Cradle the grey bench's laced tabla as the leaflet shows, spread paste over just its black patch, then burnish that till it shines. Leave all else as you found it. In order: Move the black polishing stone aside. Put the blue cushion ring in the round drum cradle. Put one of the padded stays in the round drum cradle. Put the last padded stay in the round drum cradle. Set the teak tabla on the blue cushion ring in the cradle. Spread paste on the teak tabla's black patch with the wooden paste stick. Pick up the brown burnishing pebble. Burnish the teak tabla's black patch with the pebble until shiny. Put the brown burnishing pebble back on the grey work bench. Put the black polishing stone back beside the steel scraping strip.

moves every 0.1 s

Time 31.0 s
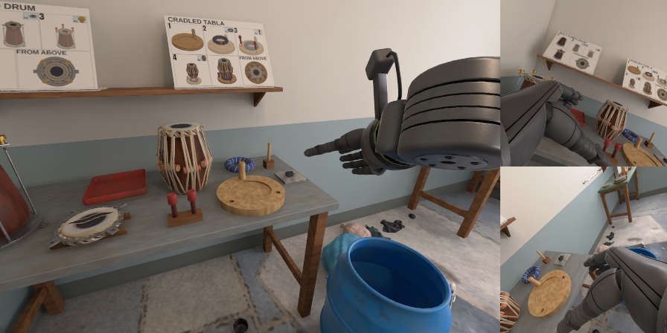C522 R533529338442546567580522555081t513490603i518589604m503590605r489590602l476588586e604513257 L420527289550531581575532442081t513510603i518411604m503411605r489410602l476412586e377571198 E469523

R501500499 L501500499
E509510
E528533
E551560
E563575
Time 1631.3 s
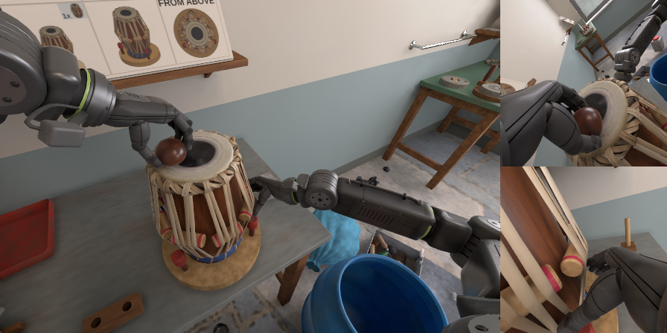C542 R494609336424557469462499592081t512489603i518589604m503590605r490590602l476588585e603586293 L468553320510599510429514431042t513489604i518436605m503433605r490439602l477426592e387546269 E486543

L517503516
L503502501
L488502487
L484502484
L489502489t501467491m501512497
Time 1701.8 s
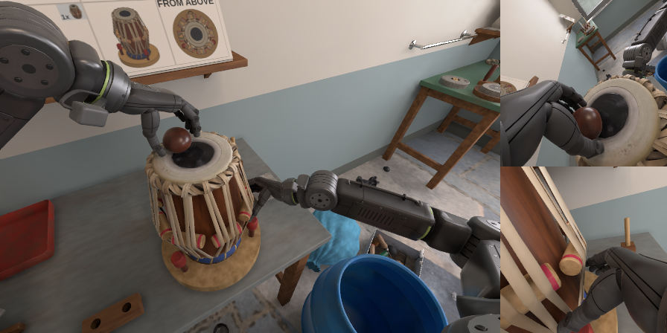C542 R494610336424557469462499592081t513489603i518589604m503590605r490590602l476588585e603586292 L467554328510599509430513430056t513495604i517427605m503426605r489427602l477425592e392554276 E486543

hold
L499498499
Re499500502 L498497499e497495497
Le497494497
L499498499501499500500
hold
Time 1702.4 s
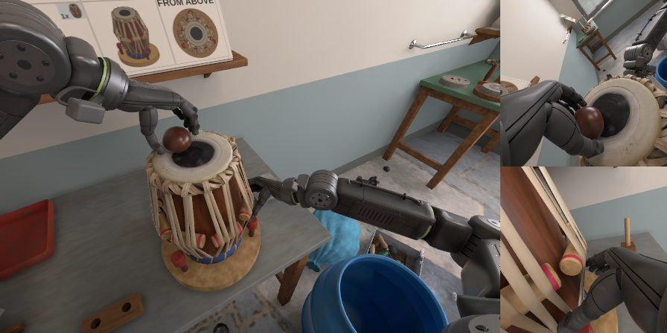C542 R494609336424557469462499593081t513489603i518589604m503590605r490590602l476588585e603585293 L467553328510599510430514430056t513495604i517427605m503426605r489427602l477425592e392552275 E486543

hold
hold
Lt500496500i500503500m500503500r500503500l500502500
Lt500494500i500505500m500505500r500505500l500505500
Li500505500m500505500
Lt500495500i500505500m500505500r500505500l500504500
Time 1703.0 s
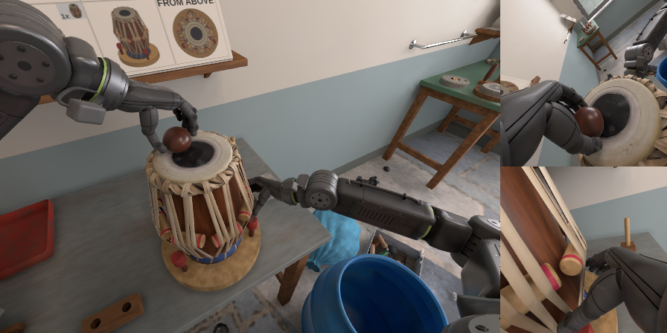C542 R494609336424557469462499592081t513489603i518589604m503590605r490590602l476588585e603585293 L467553328510599510430514430047t513491604i517432605m503431605r489431602l477430592e392552275 E486543

Lt500500501i500505500m500505500r500505500l500505500
Li500502500m500501500r500505500l500505500
Lt501487499i500505500m500502500
Lt502473495i500510499m500505499r500502500
Lt503464490i500516497m500508498
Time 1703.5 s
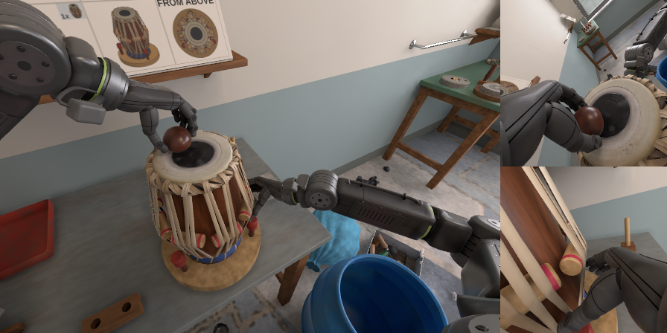C542 R494609336424557469462499592081t513489603i518589604m503590605r490590602l476588585e603585293 L467553328510599510430514430043t513488605i518433606m503431606r489436602l477435592e392552275 E486543

Lt502468490i500517496m500510497
Lt502467490i499520496m501513497r501505499l500503500
Li499521495m501514497
hold
hold
hold
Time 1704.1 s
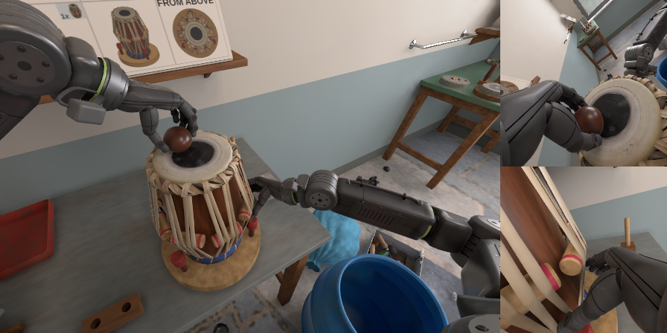C542 R494609336424557469462499592081t513489603i518589604m503590605r490590602l476588585e603585293 L467553328510599510430514430042t514487605i518434605m503432605r490437602l477438592e392552275 E486543

L500501499500501500500
L500502499
hold
L498502497
L490503489
L484503482
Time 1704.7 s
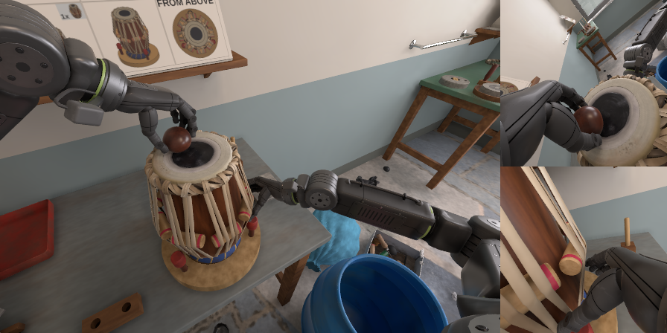C542 R494609336424557469462499592081t513489603i518589604m503590605r490590602l476588585e603585293 L466553327510599510430514430042t514487605i518434605m503432605r490437602l477438592e391552274 E486543

L490502488
L502502501499500500500
L516502515
L521503520t500467489i499519496m501512497
L509503508
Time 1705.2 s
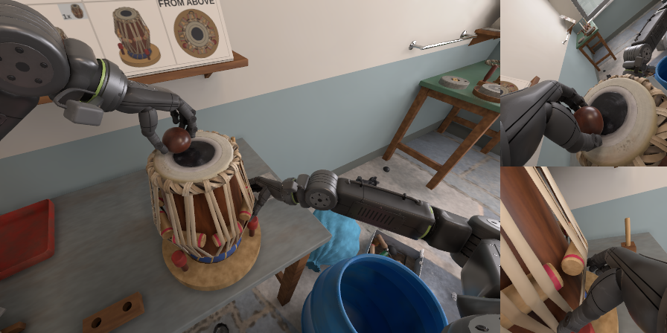C542 R494609336424557469462499592081t513489603i518589604m503590605r490590602l476588585e603586293 L468553329510599510430514430042t514488605i518434605m503432605r490438602l477438592e392552276 E486543

L492503491
L481503481
L482502482
L496502496
L511502511
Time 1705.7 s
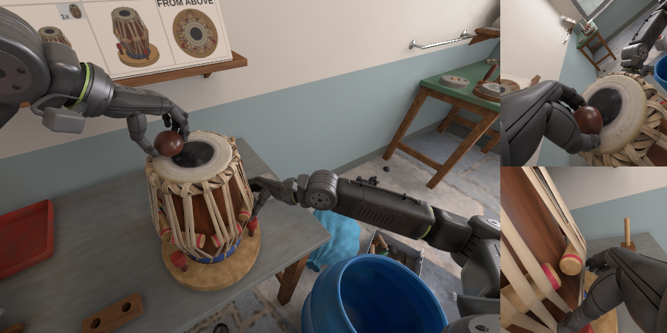C542 R494609336424557469462499592081t513489603i518589604m503590605r490590602l476588585e603585293 L464553325510599510430515430042t512487604i518434605m504431605r490437602l477438592e389553272 E486543

L516503515
L511503510t503467490
L495502495
L484502484
L486503486
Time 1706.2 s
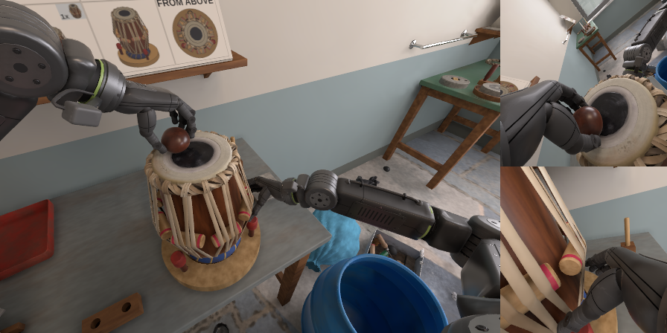C542 R494609336424557469462499592081t513489603i518589604m503590605r490590602l476588585e603585293 L466553327510599510430514430042t512488604i518434605m504432605r490437602l477438592e390553273 E486543

L496503495
L510502509
L519502517
L512503511
L497502497
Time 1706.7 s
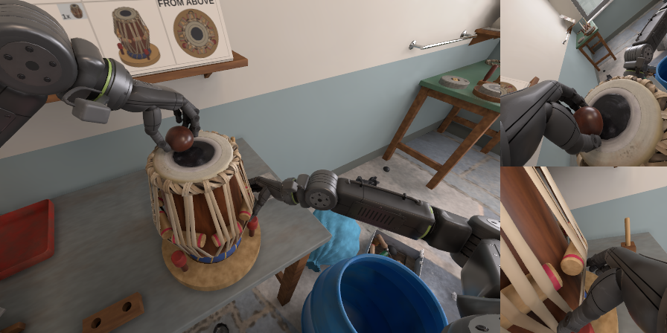C542 R494609336424557469462499592081t513489603i518589604m503590605r490590602l476588585e603585293 L468553329510599510430514430042t513488604i518435605m504432605r490438602l477438592e393553276 E486543

L483502483t503466490
L478503478
L491503491
L507503507
L518503517
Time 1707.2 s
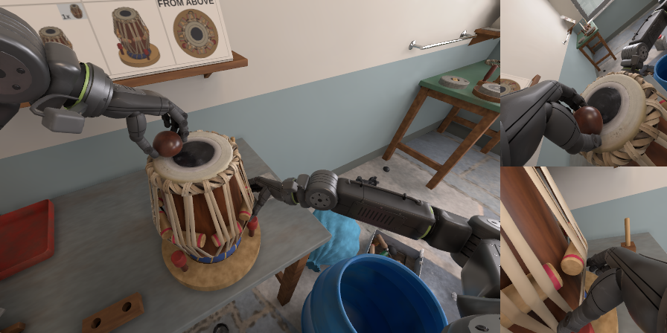C542 R494609336424557469462499592081t513489603i518589604m503590605r490590602l476588585e603585293 L464553325510599510430514430042t513488604i518435605m504432605r490438602l477438592e390554273 E486543

L518503516
L503503502
L489503488
L484502484
L489502489
